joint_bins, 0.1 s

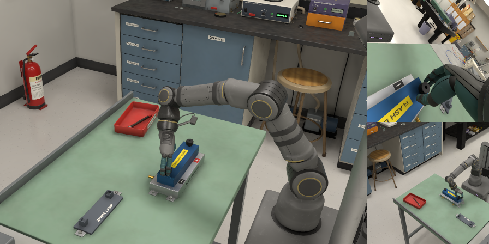R joints -17 26 -25 89 44 86 -124, 457 81 83, 1 -1 -100, -28 96 -1, 30, tips 13 18 105, 18 61 105, 3 61 105. Torso joints 467. Base. Camera 43 1015 842, 32 -80 -50, -92 -40 5

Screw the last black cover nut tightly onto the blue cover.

128 133 131 120 121 136 116 67 128 128 128 128 128 128 128 128 128 128 128 128 128
